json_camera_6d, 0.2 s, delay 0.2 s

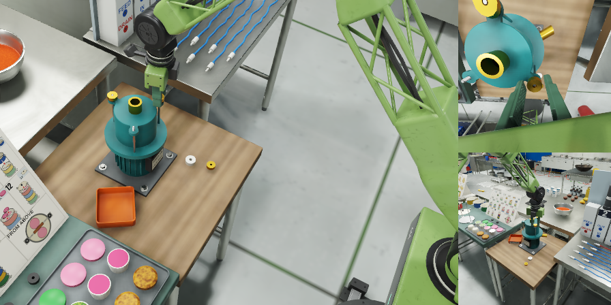R -180 -136 1300, -12 61 78, 15 -77 63, 34. Base. Camera 1190, 12 -61 -78
{"arm": {"position": [-0.180, -0.136, 1.300], "rotation": [-0.981, -0.195, 0.001, 0.152, -0.765, 0.626], "gripper": 0.034}, "base": [0.000, 0.000, 0.000]}

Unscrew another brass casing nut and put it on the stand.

{"arm": {"position": [-0.180, -0.136, 1.300], "rotation": [-0.981, -0.194, 0.001, 0.152, -0.765, 0.625], "gripper": 0.000}, "base": [0.000, 0.000, 0.000]}
